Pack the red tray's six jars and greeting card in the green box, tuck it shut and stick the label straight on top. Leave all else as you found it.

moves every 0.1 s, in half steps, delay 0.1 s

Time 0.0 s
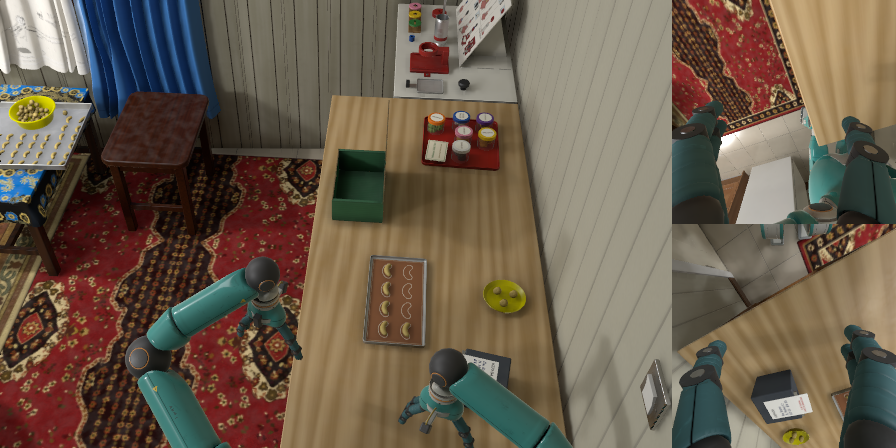C546 R555852443501600500413501549126t500425646i512574647m488574647e607814395 L464846497500600500587500451126t500575645i512426647m488426647e404823469

hold
R500496500 L500496500
R500490500e502506508 L500490500e500490498
R498478498e503504514 L500478498e499478496
R500470498e501496514 L500468498e499468496
R500462498e498484511 L500462498e499462496
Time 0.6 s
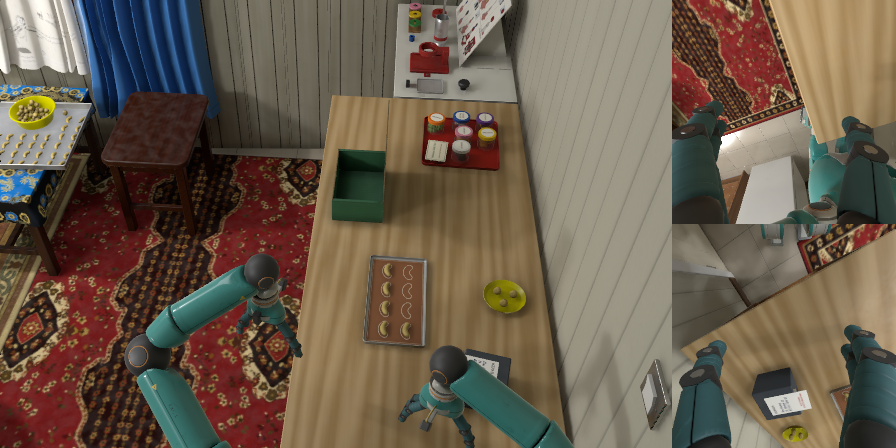C546 R555848443501600500413501549126t500425646i512574647m488574647e608814397 L464842496500600501587500451126t500575645i512426647m488426647e404819469

R500454500e496478509 L500454500502500500500e501456496
R500446500e493472508 L500446500e503454497
R500446500e493470506 L498444500e505454497
R500452500e493468504 L500452500e503456495
R500462500e495470503 L500460500e502460498
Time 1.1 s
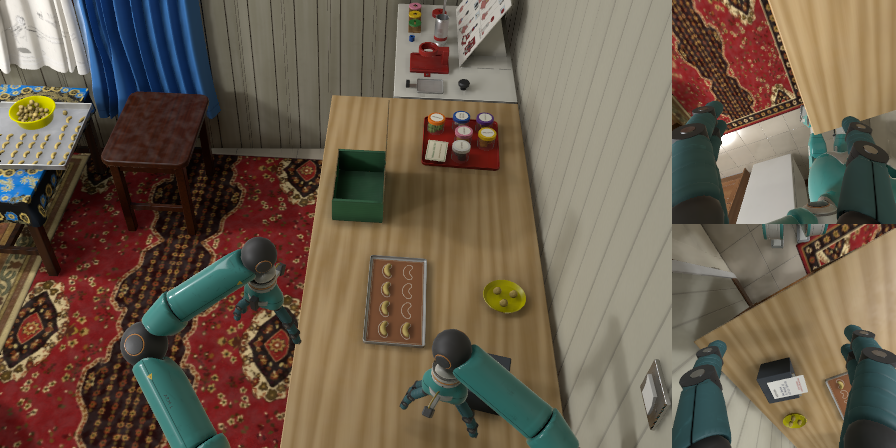C546 R555835443501600501413501549126t500425646i512574647m488574647e606808399 L464829496501600501587500451126t500575645i512426647m488426647e405809468

R500462500502500500500e496468501 L500462500e500460498
R500454500e494464501 L500454500e501454496
R500454498e494462499 L500454500e501454496
R500456498e494462499 L500456500e501456496
R500454500e492462500 L500456500e501456496
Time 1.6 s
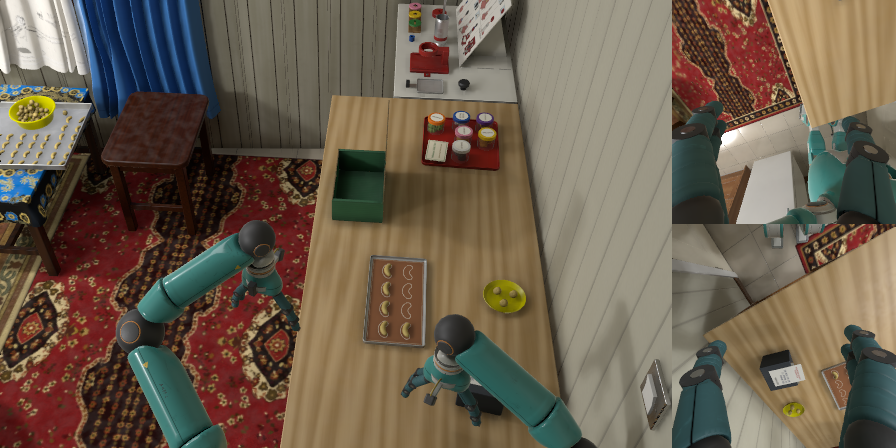C546 R555822443501600502413501549126t500425646i512574647m488574647e605797399 L464817496501600501587500451126t500575645i512426647m488426647e405795467

R500456500e494462499 L500456498e499456496
R500456500e493460497 L500454498502500500500e499456496
R500456500e493458495 L498454498e499456494
R500454498e491458496 L498454500e501454494
R500456498502500498500e490460494 L500456500e501456496
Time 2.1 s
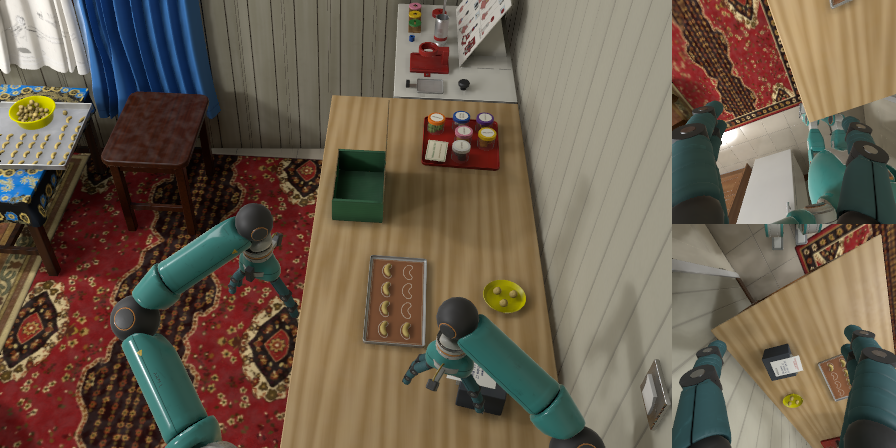C546 R555810443501600501413501549126t500425646i512574647m488574647e603786398 L464804496501600502587500451126t500575645i512426647m488426647e405783465

R500456500e492458492 L500456500e501456494
R498460500e492460492 L500458498e499458494
R498458498e490458490 L500456498e500454492
R500456498e489456486 L500456500e500452490
R502458500e486458485 L500458500e499452488
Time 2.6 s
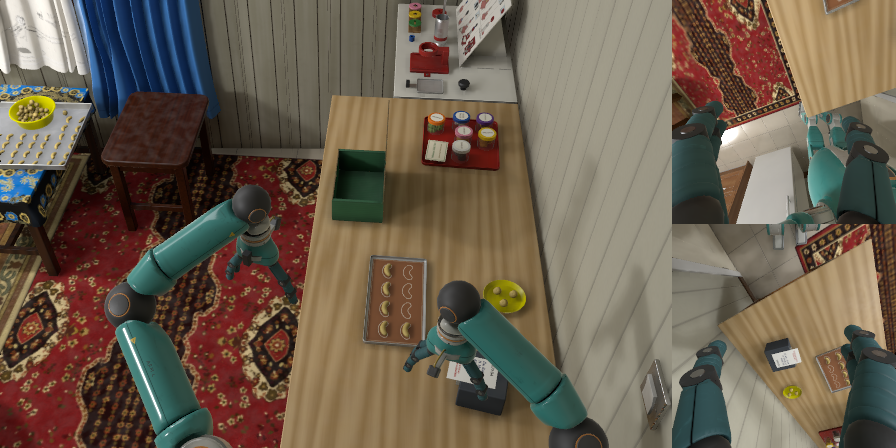C546 R554798442502600502413501549126t500425646i512574647m488574647e600775395 L464792496501600502587500450126t500575645i512426647m488426647e406770463

R500464502e484458481 L500464500e501454485
R500472502e483462479 L500472502e503458485
R501484504498500500500e484474481 L501484504498500500500e506470489
R503494505497500503500e490488490 L503494505e508488498
R503504505 L503504505498500500500e507504505
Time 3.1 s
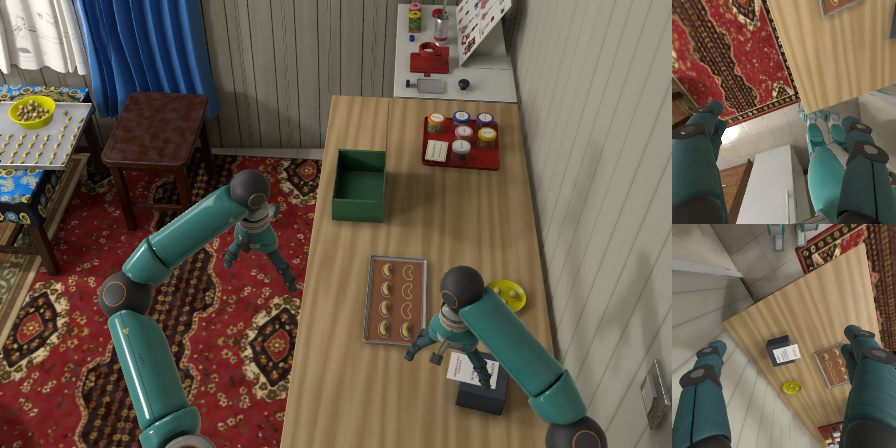C546 R555791443501600501413501548126t500425646i512574647m488574647e596766391 L464785496501600501587500450126t500575645i512426647m488426647e407761460

R503508503 L501508506
R500494500 L500494500
hold
hold
E500503
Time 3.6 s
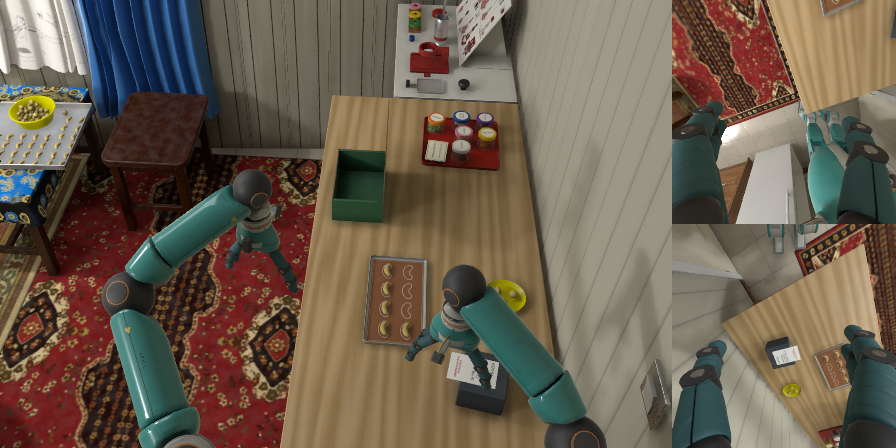C546 R555792443501600500413501549126t500425646i512574647m488574647e596767391 L464787497501600500587500451126t500575645i512426647m488426647e407762461

R500496500 E497521
E493552
E488584
E485603
E485603
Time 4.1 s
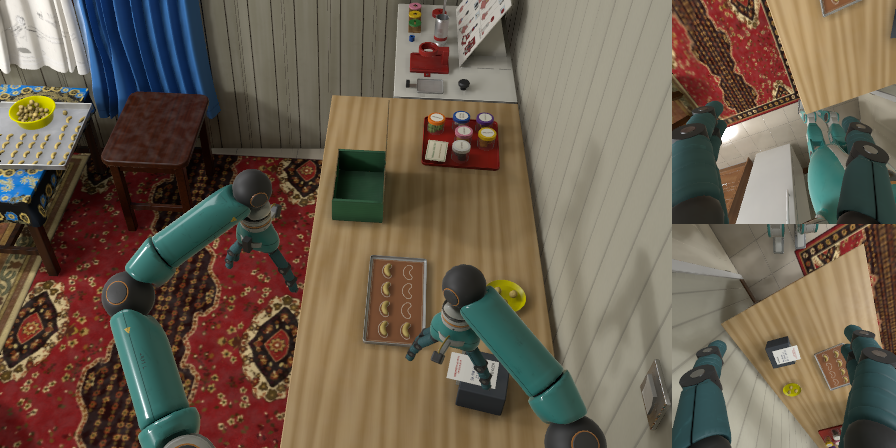C546 R555792443501600500413501549126t500425646i512574647m488574647e596767391 L464787497501600500587500451126t500575645i512426647m488426647e407762461

E488581
hold
hold
hold
hold
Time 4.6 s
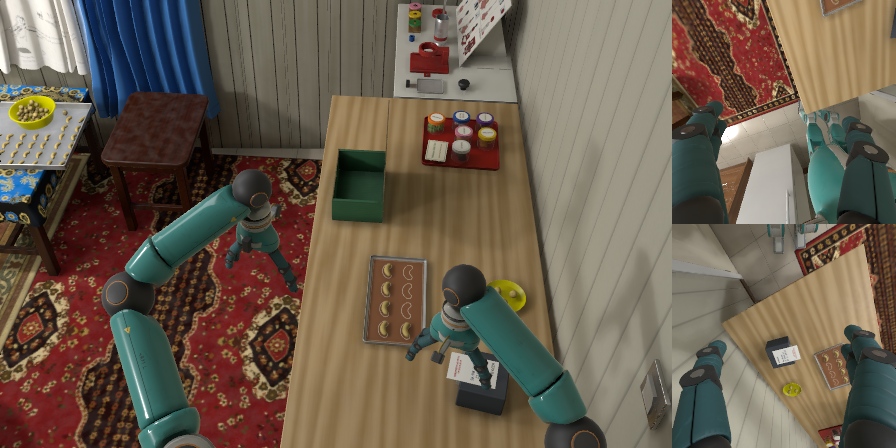C546 R555792443501600500413501549126t500425646i512574647m488574647e596767391 L464786497501600500587500451126t500575645i512426647m488426647e407762461

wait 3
E495501
E474501
E444501
E420500
E414500
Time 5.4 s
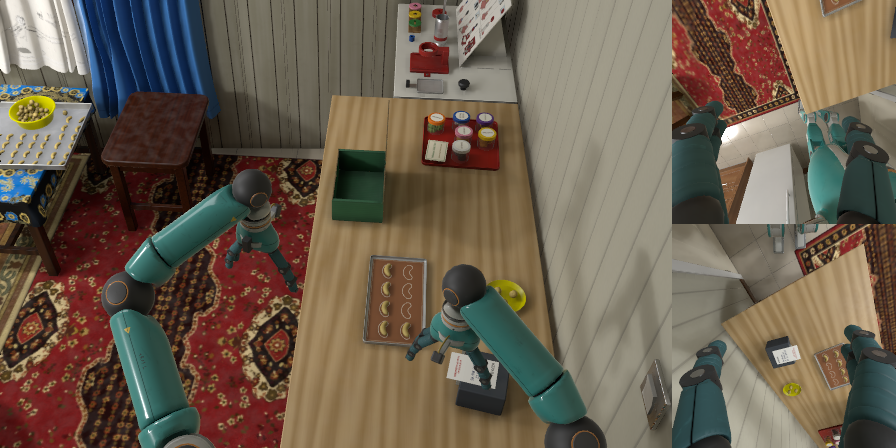C546 R555792443501600500413501549126t500425646i512574647m488574647e596767391 L464786497501600500587500451126t500575645i512426647m488426647e407762461

E432500
hold
hold
hold
hold
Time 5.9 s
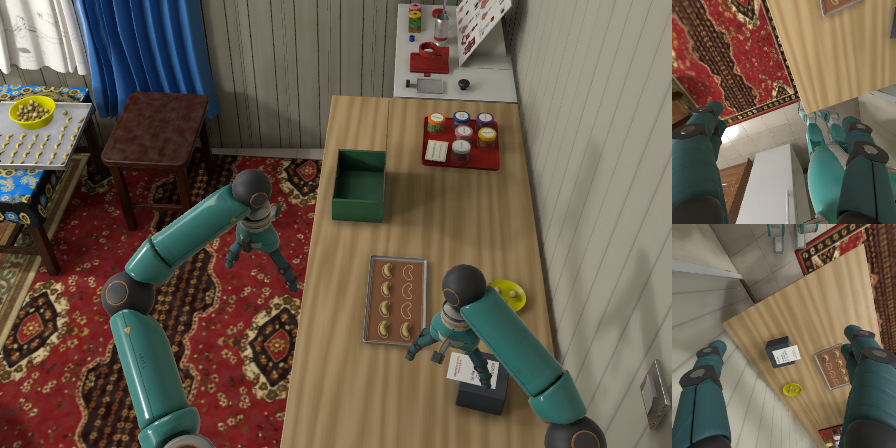C546 R555792443501600500413501549126t500425646i512574647m488574647e596767391 L464786497501600500587500451126t500575645i512426647m488426647e407762461

hold
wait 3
B499502497
B497504494
B496507490
B495509487
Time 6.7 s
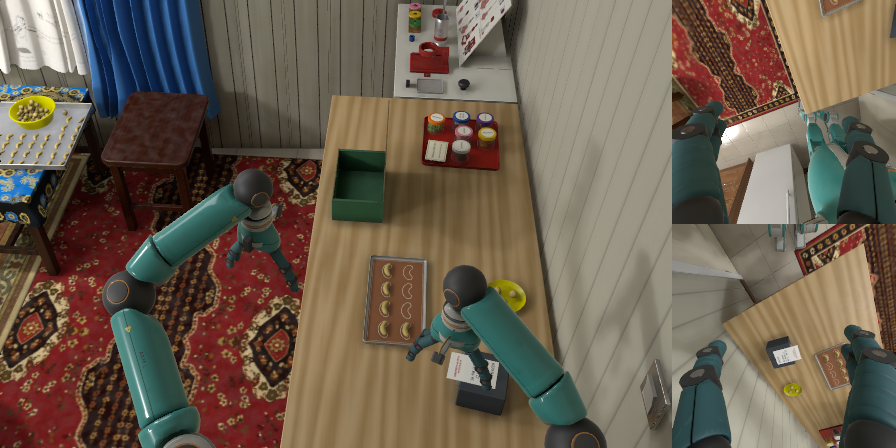C546 R555792443501600500413501550126t500425646i512574647m488574647e595767389 L465786497501600500586500450126t500575645i512426647m488426647e407762462

B494511484
B492513481
B491515478
B490517475
B489519472
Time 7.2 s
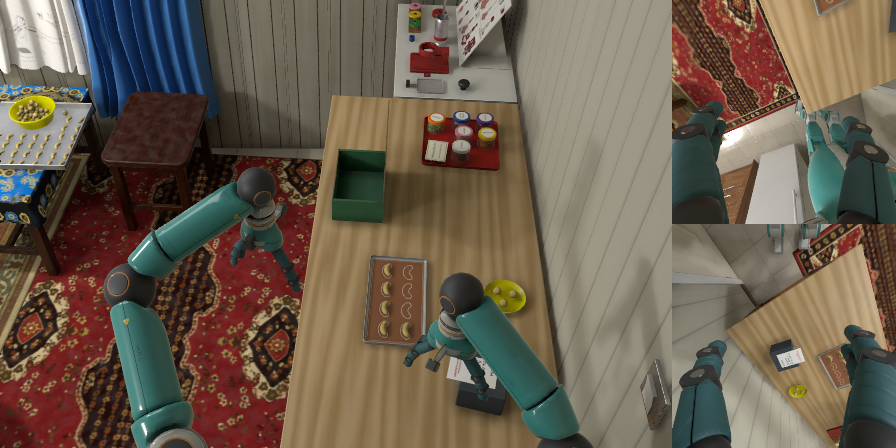C546 R553792438501600500417501555126t500425646i512574647m488574647e588766381 L467786498501600500583500444126t500575645i512426647m488426647e407762468

B487521469
B486523466
B486525463
B485527461
B484529458
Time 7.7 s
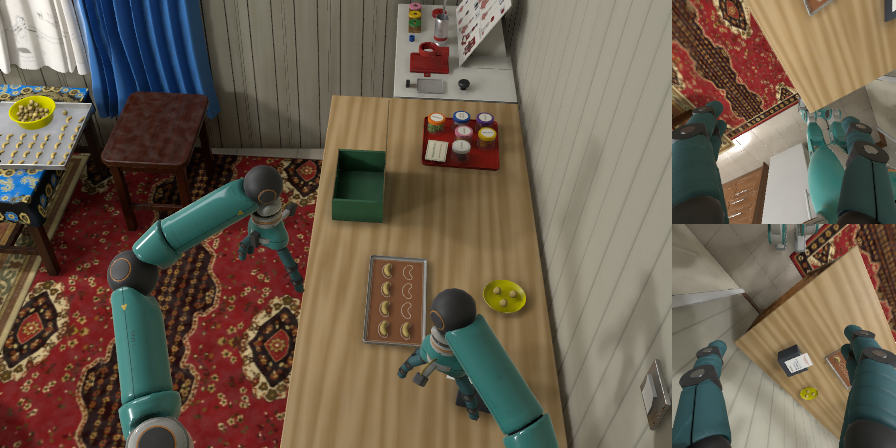C546 R548792429501600500424501565126t500425646i512574647m488574647e576766368 L470786499501600500575500434126t500575645i512426647m488426647e407762478

B483531456
B482532454
B481533452
B481534450
B480536448
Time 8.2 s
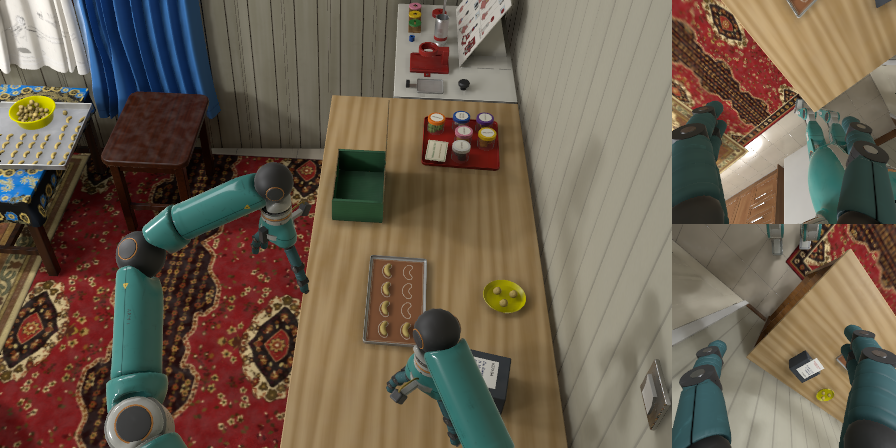C546 R540792418501600500437501577126t500425646i512574647m488574647e556767353 L475786501501600500563500422126t500575645i512426647m488426647e409762491

B480537446
B479539445
B478539444
B478540442
B478541441
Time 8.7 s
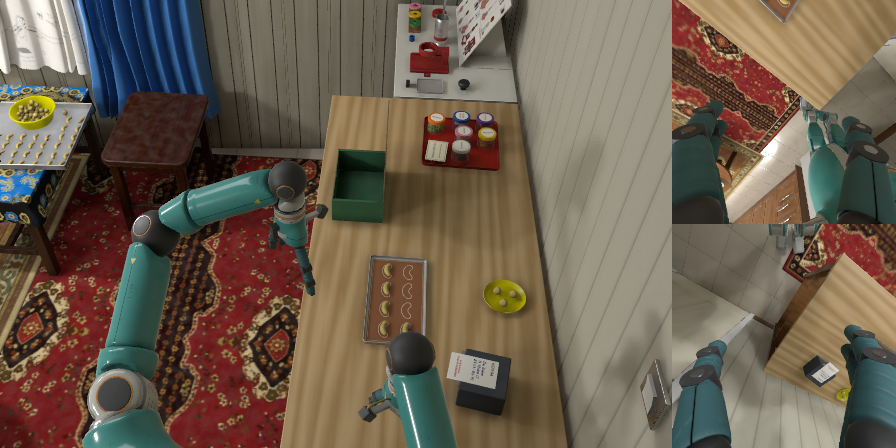C546 R528792408501600500454501589126t500425646i512574647m488574647e530767340 L481786502501600500545500411126t500575645i512426647m488426647e415762505

B478542440
B477542440
B477542439
B477542439
B477542439
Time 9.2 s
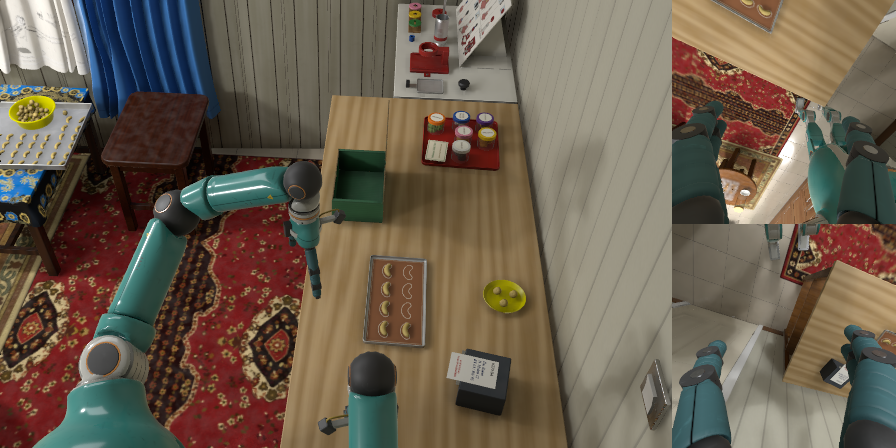C546 R512792399501600500475501597126t500425646i512574647m488574647e499766332 L488786501501600500524500403126t500575645i512426647m488426647e425762519

B477542439
B477542439
B477542440
B477542440
B478541441
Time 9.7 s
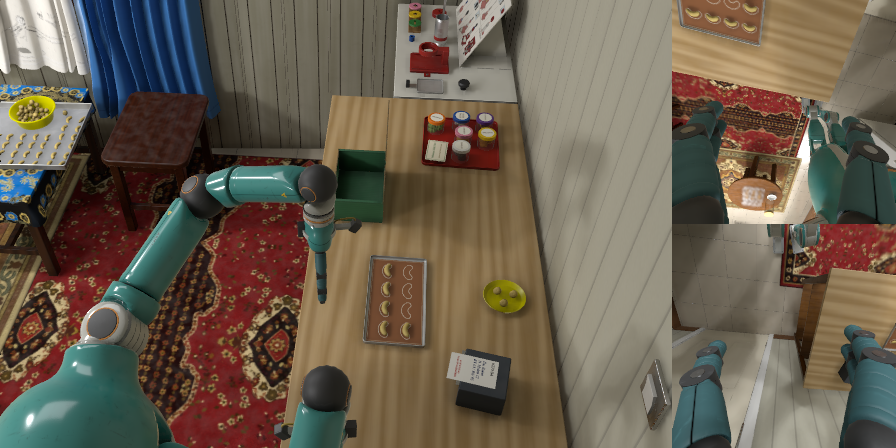C546 R495792394501600499497501600126t500425646i512574647m488574647e468767332 L495786499501600500502500400126t500575645i512426647m488426647e437762531

B478541442
B478540443
B479539444
B480537445
B480536447
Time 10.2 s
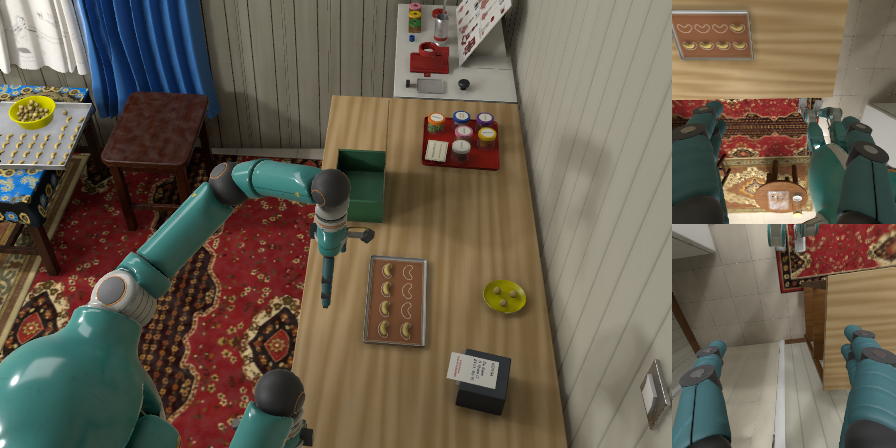C546 R478792393501600499519501598126t500425646i512574647m488574647e439766338 L500786496501600500480500402126t500575645i512426647m488426647e451762539

B480535449
B481534451
B482533453
B482531455
B483530457
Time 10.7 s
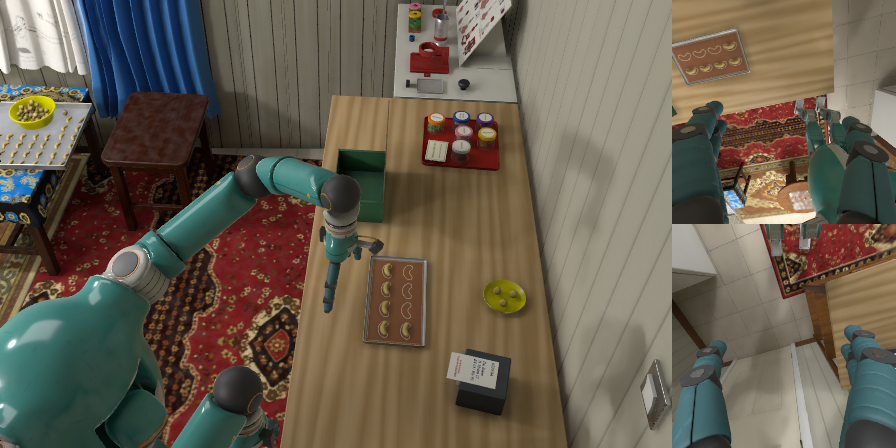C546 R464792395501600499537501593126t500425646i512574647m488574647e415766348 L505786492501600499462500407126t500575645i512426647m488426647e463762544

B484528459
B485526462
B486524465
B488522468
B489520470
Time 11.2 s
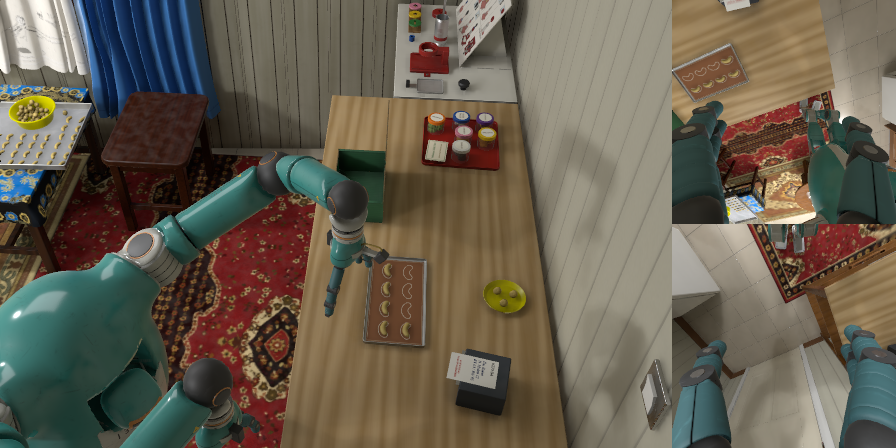C546 R453792398501600499550501587126t500425646i512574647m488574647e399767359 L507786488500600499449500414126t500575645i512426647m488426647e474762545

B489518473
B490516476
B492514479
B493512482
B494510486
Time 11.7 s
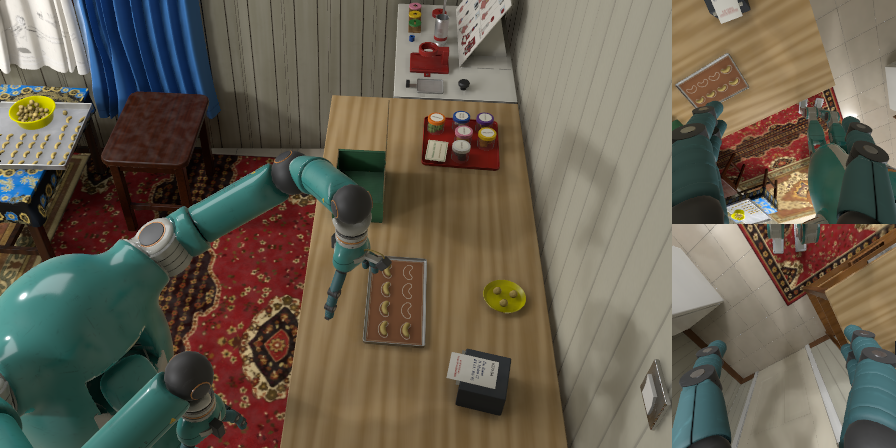C546 R447792401500600499557501582126t500425646i512574647m488574647e391766365 L509786486500600499442500418126t500575645i512426647m488426647e479762546

B495508489
B497506492
B498503495
hold
B499501500
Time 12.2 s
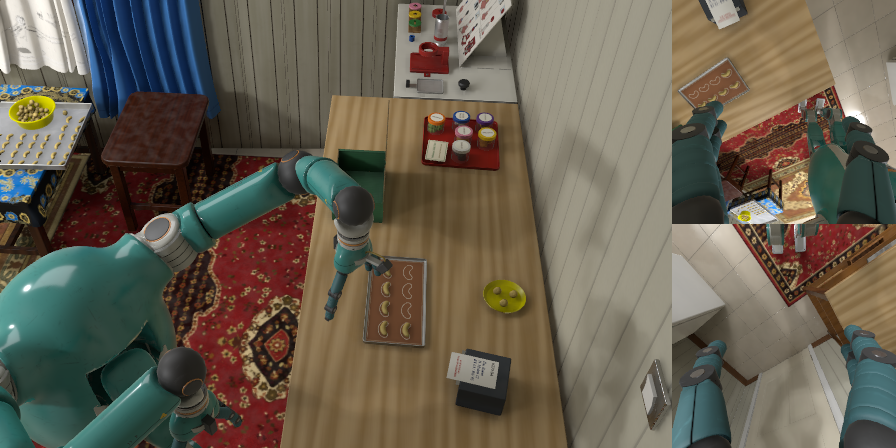C546 R444792402500600499560501580126t500425646i512574647m488574647e387766369 L510786485500600499439500421126t500575645i512426647m488426647e482762546

B499503500
B498505500
B497506499
B496508499
B496510499
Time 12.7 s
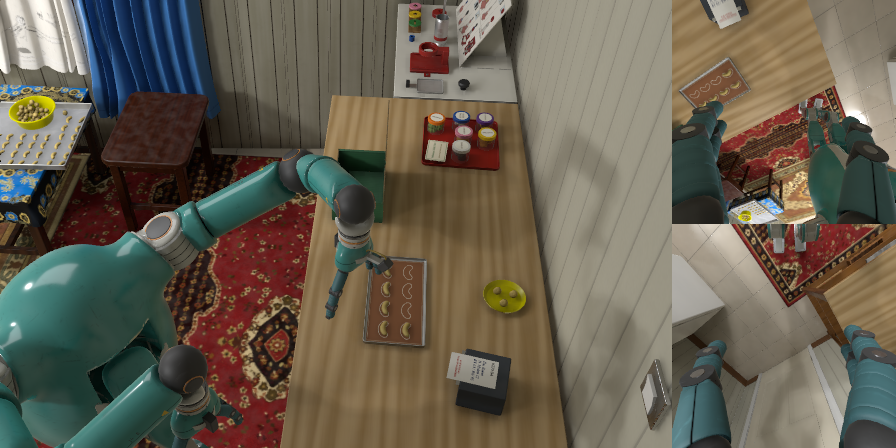C546 R445792404500600499560501580126t500425646i512574647m488574647e387766371 L510786487500600499439500421126t500575645i512426647m488426647e483762548

B495511499
B494513498
B493514498
B493516498
B492518498
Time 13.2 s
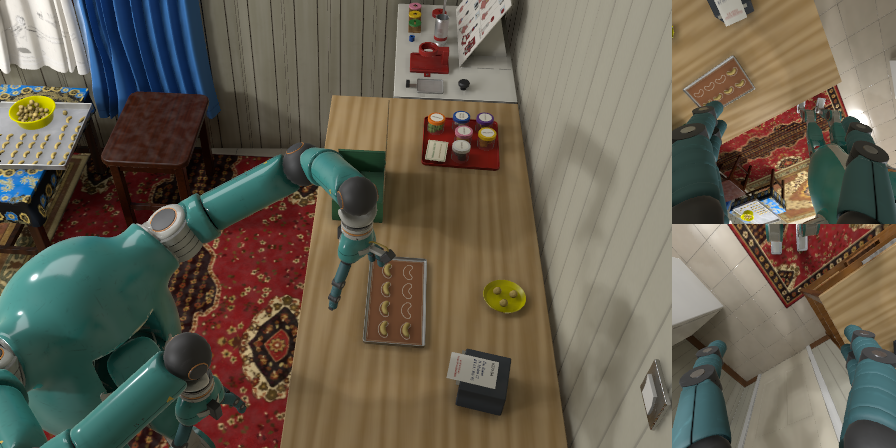C546 R446792411500600499561501580126t500425646i512574647m488574647e388766379 L511786493500600499439500421126t500575645i512426647m488426647e485762555

B491519498
B490521498
B490522497
B490524497
B489525497
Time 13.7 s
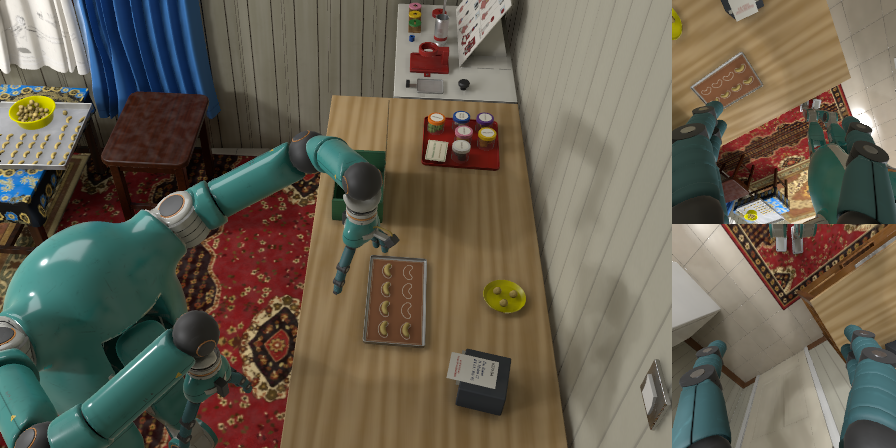C546 R448792422500600499561501579126t500425646i512574647m488574647e390766391 L514786503500600499438500422126t500575645i512426647m488426647e488762567

B488526497
B487527497
B486529497
B486531496
B486532496
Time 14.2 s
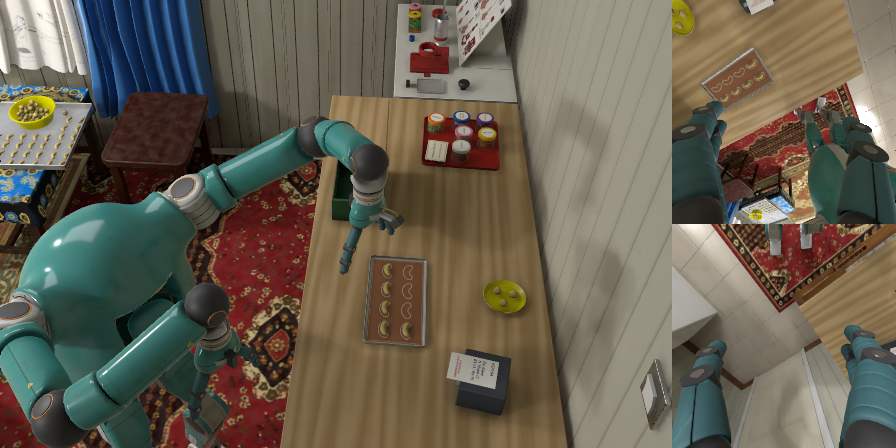C546 R450792437500600499562501578126t500425646i512574647m488574647e392766407 L518786518500600499437500422126t500575645i512426647m488426647e493762581

B486532496
B485533496
B484534496
B483536496
B483537496
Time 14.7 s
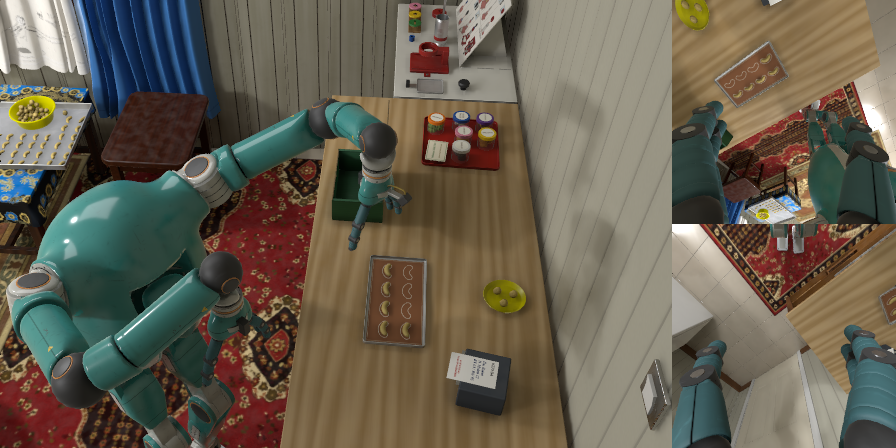C546 R454792453500600499563501577126t500425646i512574647m488574647e395767422 L522786532500600499436500423126t500575645i512426647m488426647e498762595

B483537496
B483538495
B483539495
B482539495
B482539496
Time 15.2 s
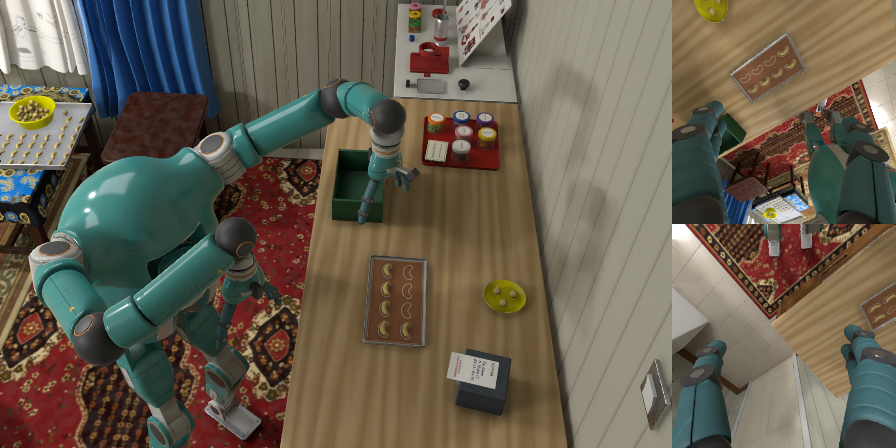C546 R458792473500600499565501576126t500425646i512574647m488574647e399767443 L528786552500600499435500424126t500575645i512426647m488426647e505762615

B482540496
B482541495
B481541495
B481541495
B481542495
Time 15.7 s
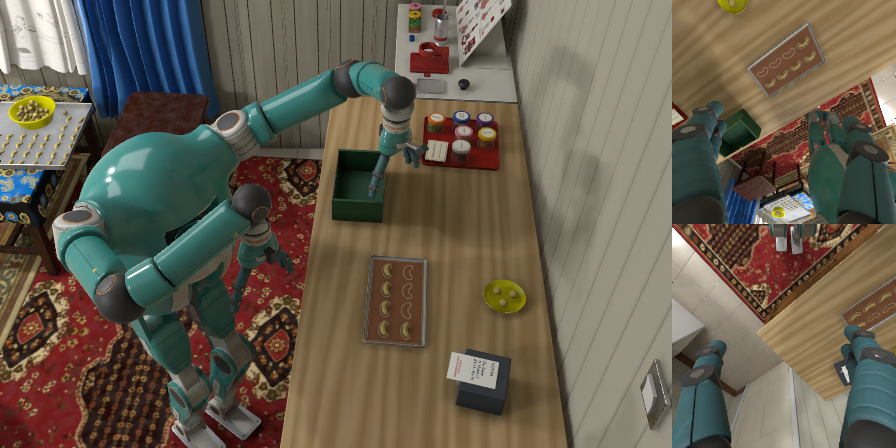C546 R464792497500600499566501575126t500425646i512574647m488574647e405767471 L535786574500600499433500426126t500575645i512426647m488426647e514762640

B481542495
B481542495
B481542495
B481542495
B481541495
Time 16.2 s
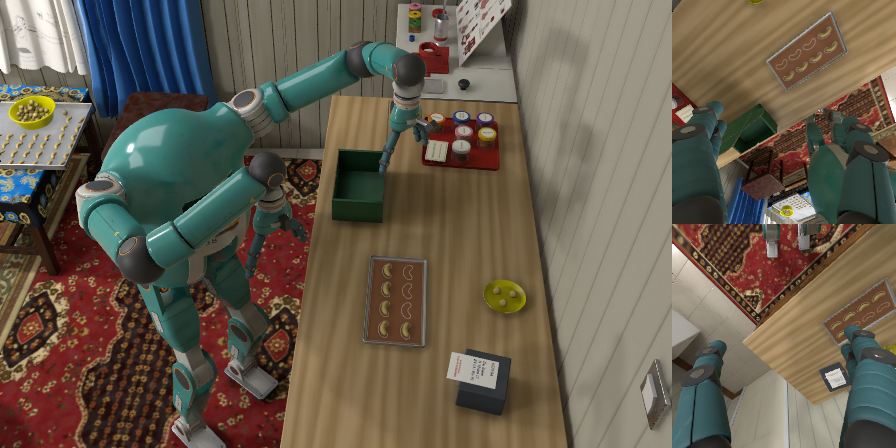C546 R470792520500600499567501574126t500425646i512574647m488574647e410766494 L542786595500600499432500427126t500575645i512426647m488426647e522762661

B481541495
B481541495
B482541495
B482540496
B482540496
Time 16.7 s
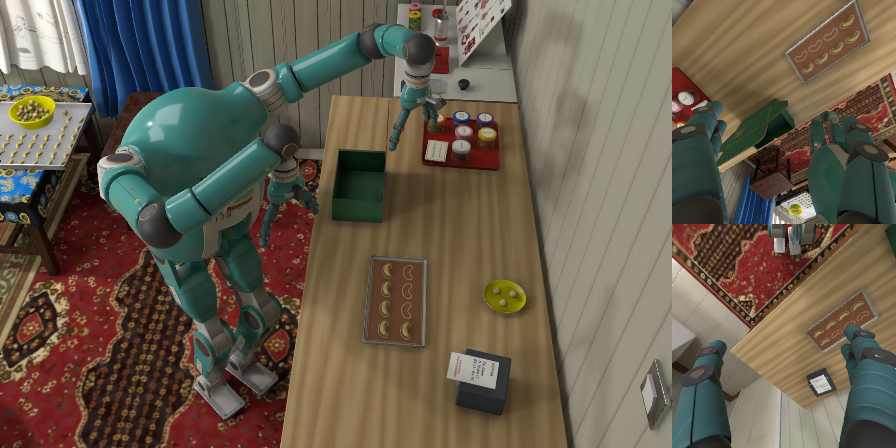C546 R476792541500600499569501573126t500425646i512574647m488574647e415766517 L550786616500600499430500428126t500575645i512426647m488426647e531762682

B482539495
B482539495
B483538496
B483537496
B484536496
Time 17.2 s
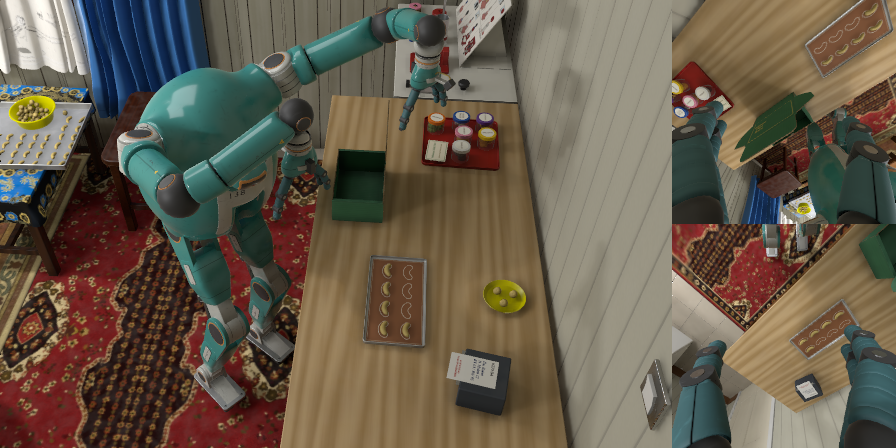C546 R482792562500600499570501571126t500425646i512574647m488574647e421766538 L557786635500600499429500429126t500575645i512426647m488426647e539762701

B484536495
B484535496
B484534496
B485532496
B486531496
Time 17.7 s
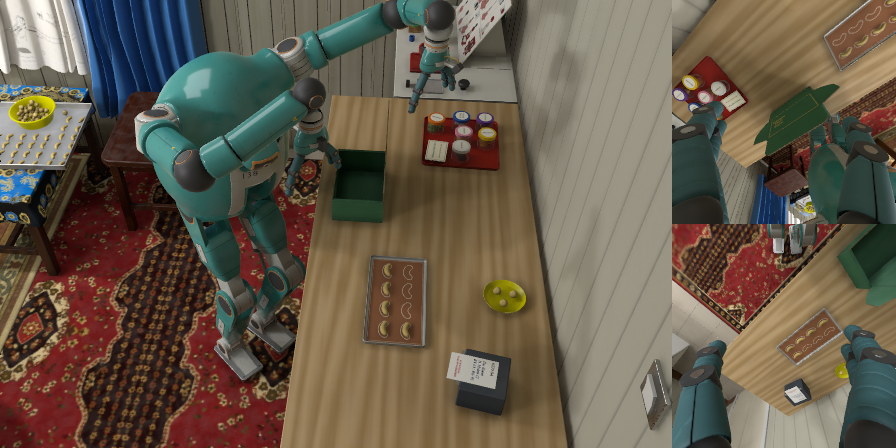C546 R488792580500600499571501570126t500425646i512574647m488574647e426766557 L564786653500600499428500430126t500575645i512426647m488426647e547762719

B487530497
B487529497
B487528497
B488527497
B489525497
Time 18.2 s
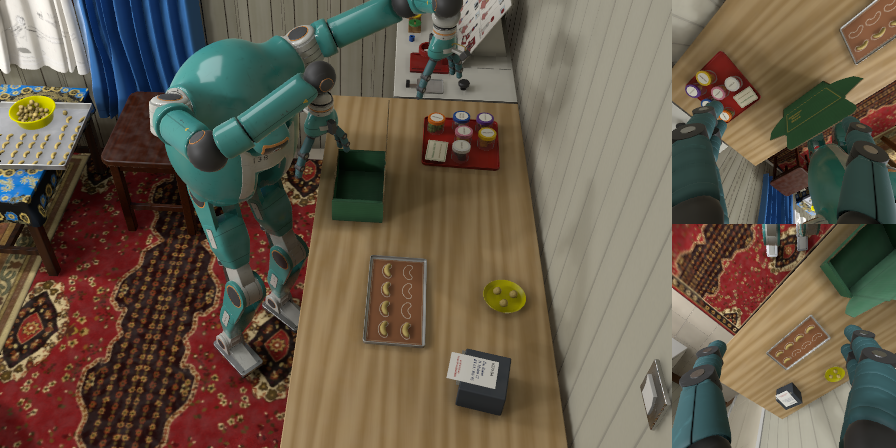C546 R493792596500600499572501569126t500425646i512574647m488574647e431766573 L570786667500600499427500431126t500575645i512426647m488426647e554762733

B489523497
B490522497
B490521497
B491519498
B492518498
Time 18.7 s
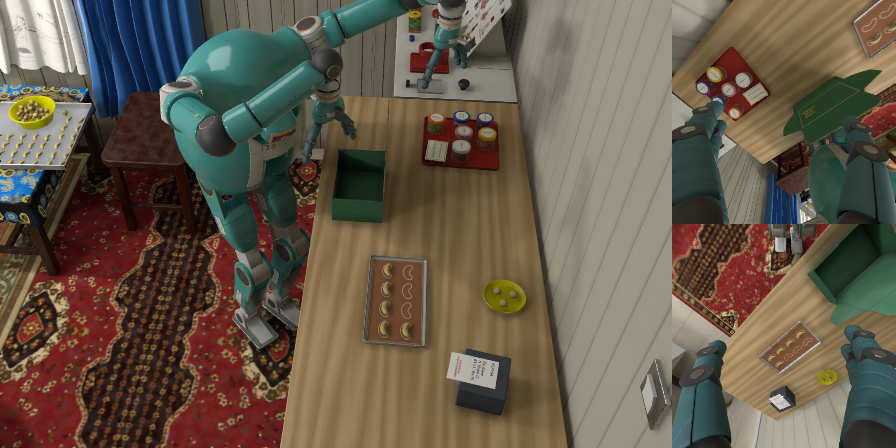C546 R496792606500600499573501569126t500425646i512574647m488574647e434766583 L574786677500600499427500432126t500575645i512426647m488426647e558762742

B493516498
B493514498
B494513499
B495512499
B496510499
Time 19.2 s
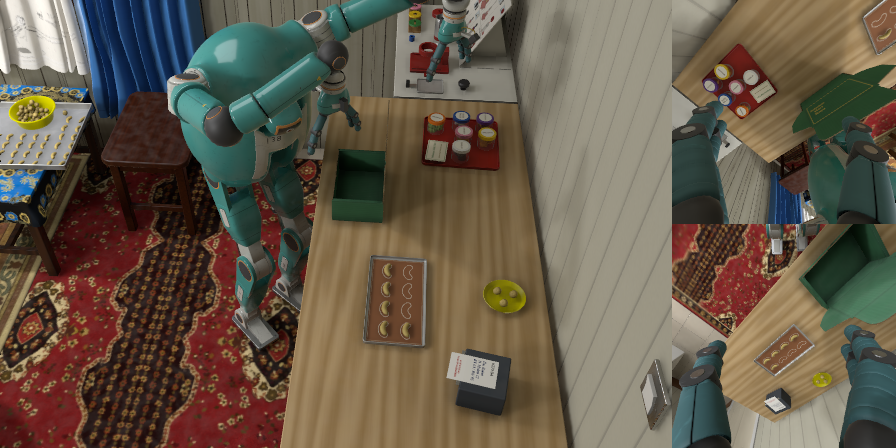C546 R499792615500600499573501568126t500425646i512574647m488574647e437766593 L578786685500600499426500432126t500575645i512426647m488426647e562762751

B496508499
B497506499
B498504499
B499502500
hold
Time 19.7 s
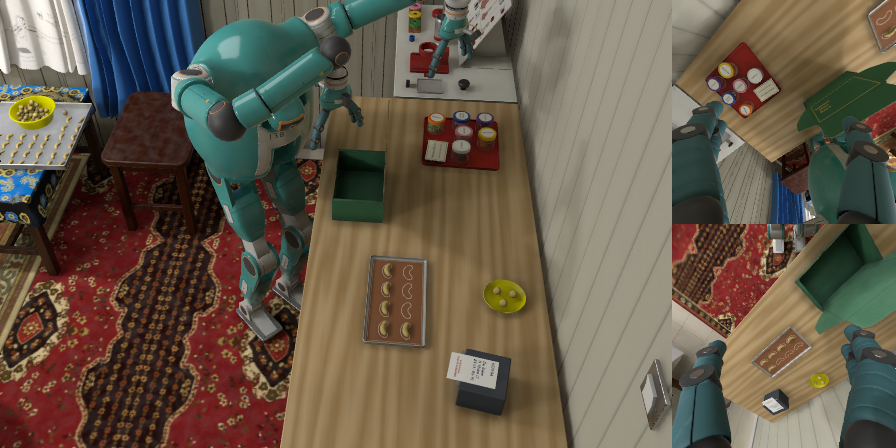C546 R501792619500600499573501568126t500425646i512574647m488574647e438766596 L579786688500600499426500433126t500575645i512426647m488426647e564762753

hold
hold
hold
hold
R493504496497512501500t500508500i500492500m500492500e489488498 L502506504500492500500
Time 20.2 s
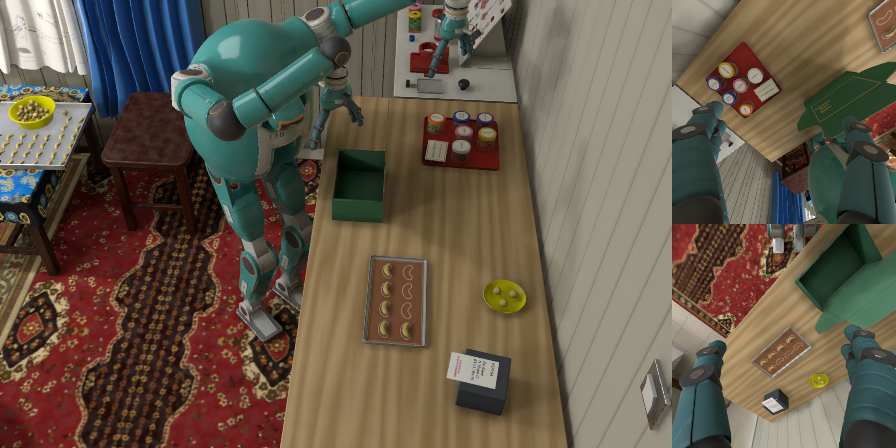C546 R501792618500600499573501568126t500425646i512574647m488574647e438766596 L579786688500600499426500433126t500575645i512426647m488426647e563762753

R484508493496526502500t500512500i500488500m500488500e474476496 L505512508500480500500e495492516
R472514488493546503500t500511500i500489500m500489500e459460499 L507522516500464500500e493494524
R463518485490564506500t500509499i500490499m500490499e449448504 L508528521500452500500e496502530
R457520482490572506500t500507500i500489500m500489500e451446508 L512536523500444500500
R457526479490574506500t500506500i500489500m500489500e459466503 L515540525500438500500
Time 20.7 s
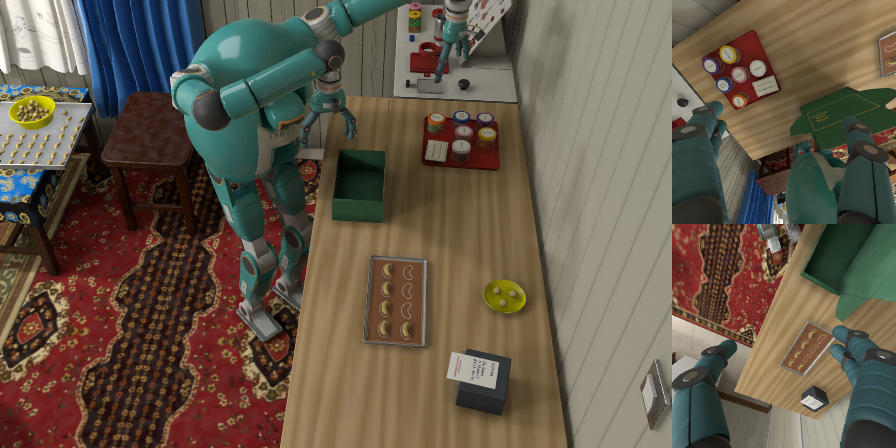C546 R493796615494600493596507528100t500440646i512557647m488557647e428756596 L581793692500600499454500411126t500575645i512426647m488426647e563763759

R458524477489574507500t500506500i500488500m500488500e467486497 L515538525500438500500
R457522479489572507500t500507500i500489500m500489500e474492496 L513536524500438500500
R457524479489572507500t500507500i500489500m500489500e473494495 L512540526500438500500
R457522479490574506500t500508500i500488500m500488500 L512536526500438500500
R457522479493574508500t500508500i500490500m500490500 L512538526500438500500
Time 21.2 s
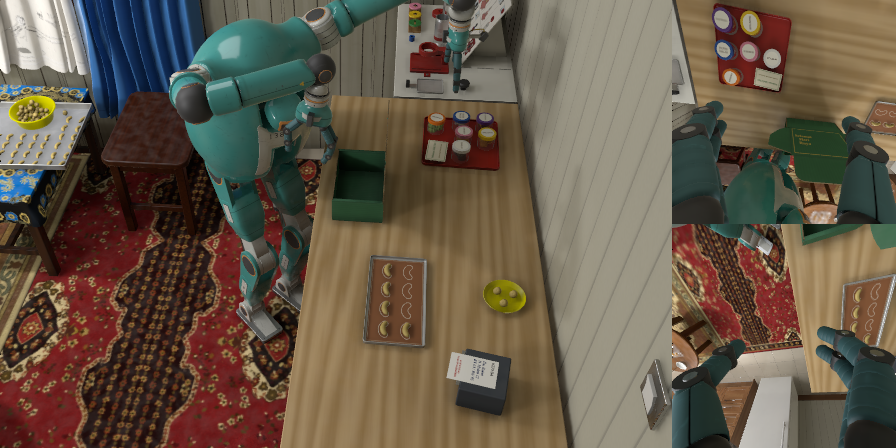C546 R481803609483598490591512461074t500450646i512541647m488541647e419753595 L585803699500600499510499400126t500575645i512426647m488426647e562766767

R455524478497574510500t500509500i500495500m500495500 L513538524501440498500
R456524476500574512500t500509500i500496500m500496500 L513536524500440500500
R454524475502574513500t500509500e470506492 L512538523500438500500
R454524475503574514500t500502499i500496499m500496499e467506492 L512538526500438500500
R456522476503572514500t500512498i500489498m500489498 L512538526500438500500
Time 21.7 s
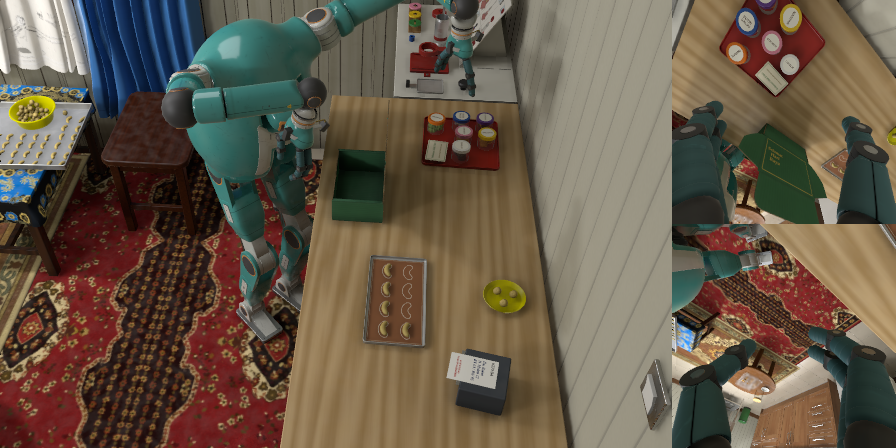C546 R468809603471595506544519412055t500461646i512534647m488534647e411755593 L589813706500600500562500422126t500575645i512426647m488426647e560768774

R454522475504572512500t500503500i500498500m500498500 L512536526500438500500
R453524474504574512500t500513498i500493499m500493499 L512538523500438500500
R453524474504574512500t500498501i500506501m500506501 L512538523500438500500
R452524476504572512500 L511538525500440500500
R452524476506572510500i500506501m500506501e437512500 L512538526500440500500
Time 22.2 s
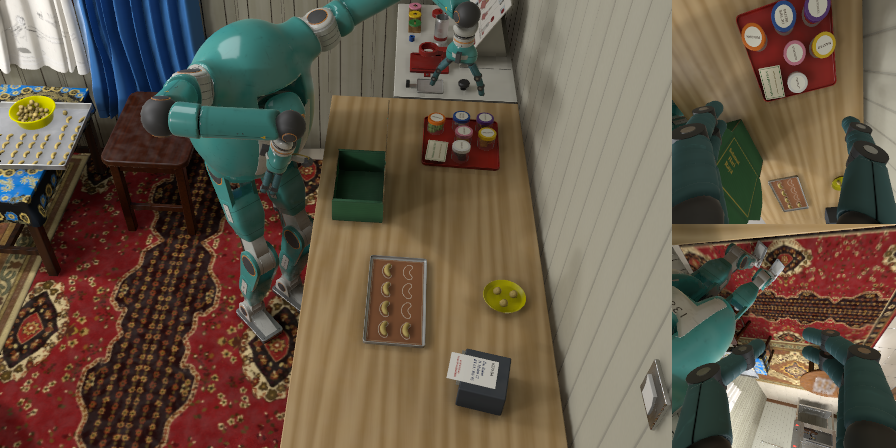C546 R456815598473591530477525406047t500467645i512531646m488531646e398760590 L592824712500600500595500468126t500575645i512426647m488426647e558770779

R452524476508574507500e428514504 L513536524501438498500
R450522475510574503500e420522506 L512538523501438498500
R447524475513572501500 L511538525500438500500
R449524476513572498500 L511538525500438500500
R449522476513572498500 L513536524500438500500
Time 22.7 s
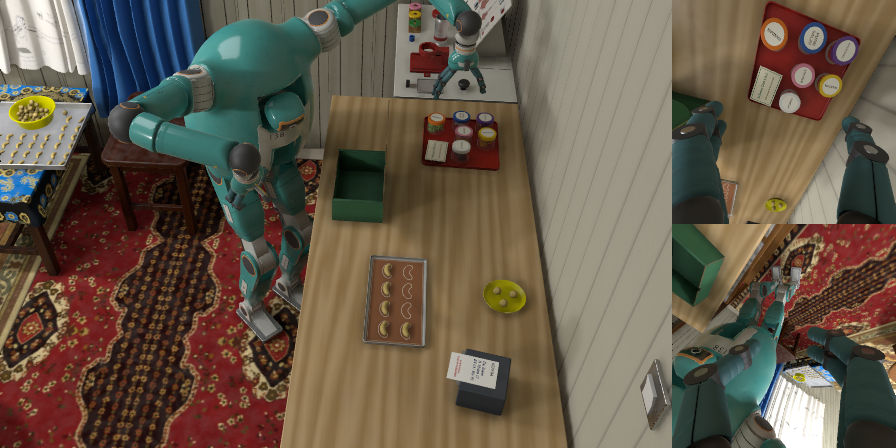C546 R443821592499587550423531444052t500465646i512534647m488534647e376766593 L595834719500600500597500525126t500575645i512426647m488426647e557772783

R448524478513572498500 L512538526500440500500
R448524478513572498500 L513538524500440500500
R448524478513572498500 L512536523500440500500
R451522480512568500500 L510534522500444500500
R463518485507554500500 L509524517501458498500
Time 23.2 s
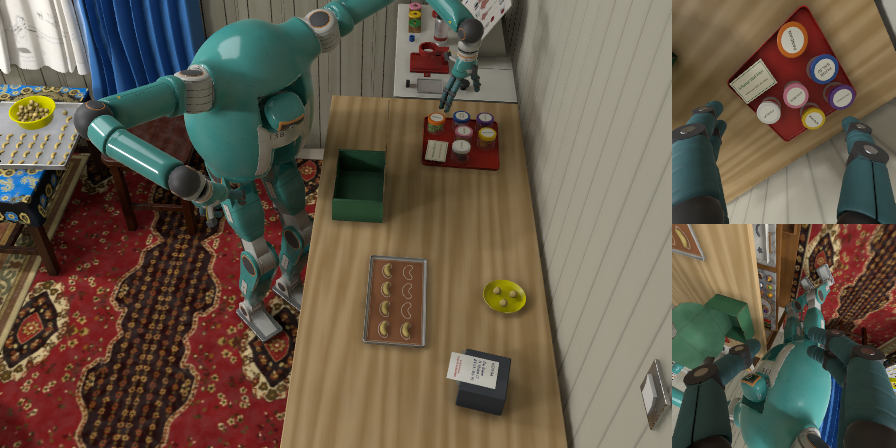C546 R430828586534580549407535507052t500465646i512534647m488534647e353771604 L598844725499600500569500572126t500575645i512426647m488426647e556773785

R476512490505536499500 L506516510501474498500
R487506495503518499500 L502508504500488500500
hold
hold
hold
L514508499500502496500t500492500i500509500m500509500
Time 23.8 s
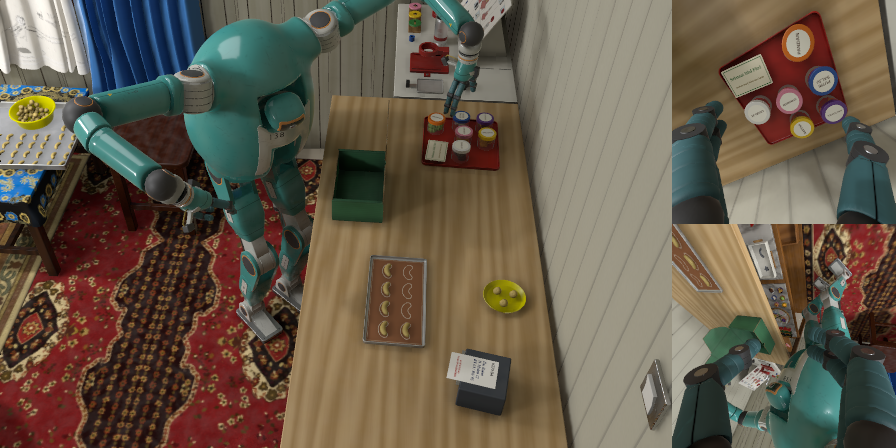C546 R427829585542579544409535524052t500465646i512534647m488534647e348772609 L599846726500600500560500580126t500575645i512426647m488426647e556774786

L534520497501502491500t500488500i500512500m500512500
L560538494502504485500t500489500i500511500m500511500
L581552490505506480500t500491499i500511499m500511499e528514461
L585566490504506477500t500493500i500511500m500511500e530520453
L576570489503506479500t500494500i500511500m500511500
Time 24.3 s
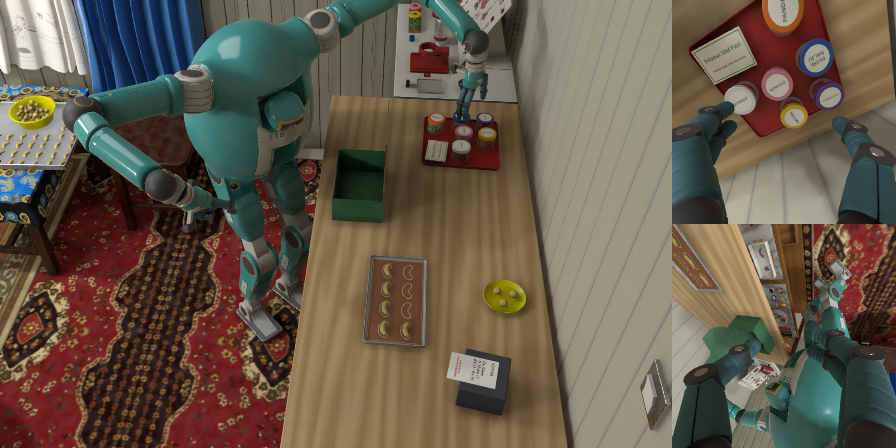C546 R427829585542579544409535524052t500465646i512534647m488534647e348772609 L614855725512599502562491578103t500561646i512441647m488441647e561777778

L552562494503504483500t500494500i500512500m500512500
L533540496501502487500t500493500i500505500m500505500
L514522499t500493500i500505500m500505500
L504508500t500492500i500503500m500503500
Lt500501500
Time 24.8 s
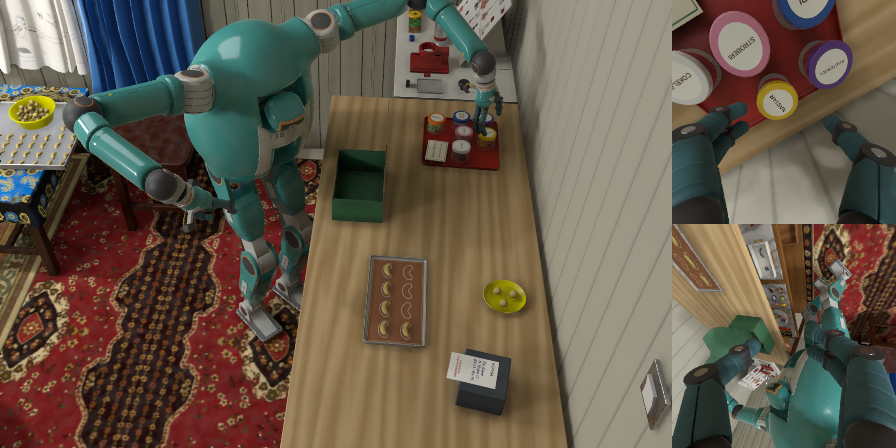C546 R427829585542579544409535524052t500465646i512534647m488534647e348772609 L624867723522597503562483576082t500552646i512453647m488453647e564781773

Lt500489500i500512499m500512499
Lt500497500i500501500m500501500
Lt500496500
L500502500
L499518497
